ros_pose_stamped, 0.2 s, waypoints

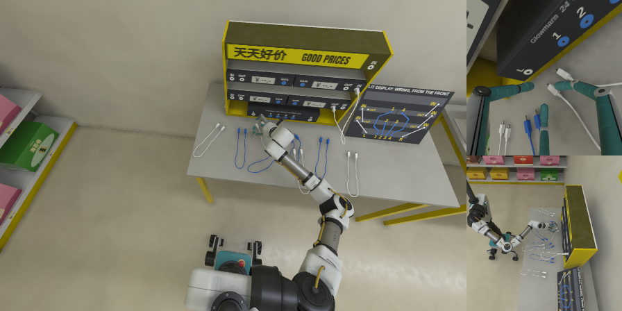R 837 -47 48, 68 37 -63, -56 -30 -77, 42, tips 0 -27 199, 24 14 199, -24 14 199. Base. Camera 148 2 961, 45 7 -89, 14 -99 0
pose: {position: {x: 0.8368, y: -0.0474, z: 0.0478}, orientation: {x: -0.777, y: 0.461, z: -0.218, w: 0.369}}
gripper: {position: 0.0422}
thumb: {thumb_x: 0.0000, thumb_y: -0.0271, thumb_z: 0.1991}
index: {index_x: 0.0241, index_y: 0.0141, index_z: 0.1992}
middle: {middle_x: -0.0237, middle_y: 0.0139, middle_z: 0.1994}
base: {forward: 0.0000, left: 0.0000, turn_left: 0.000}

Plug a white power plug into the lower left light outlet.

pose: {position: {x: 0.8459, y: -0.0481, z: 0.0363}, orientation: {x: -0.780, y: 0.456, z: -0.218, w: 0.370}}
thumb: {thumb_x: 0.0000, thumb_y: -0.0277, thumb_z: 0.1991}
index: {index_x: 0.0244, index_y: 0.0141, index_z: 0.1996}
middle: {middle_x: -0.0236, middle_y: 0.0139, middle_z: 0.1994}
